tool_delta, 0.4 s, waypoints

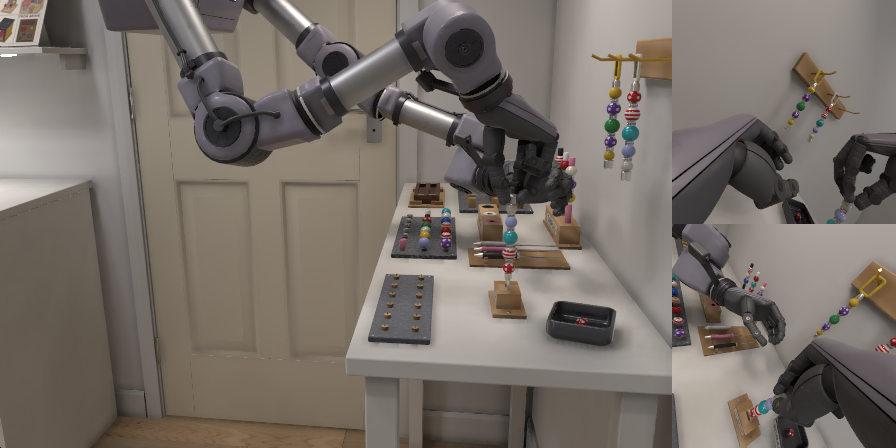R 229 177 820, -1 100 0, 90 1 43, 3, tips 14 36 124, 21 53 125, 5 56 125, -12 41 58, -27 38 53. L 296 196 917, -17 19 -97, -93 29 22, 21, tips 15 -29 125, 22 -65 126, 5 -65 125, -12 -65 122, -32 -65 109. Base. Camera 338, -1 25 97, 100 2 0

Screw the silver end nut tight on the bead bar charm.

R500502500499500604497t502512496i499495498m500494498r500500499l500501499 L500500500500500500499t500499500i500500500m500500500r500500500l500500500 B500500500
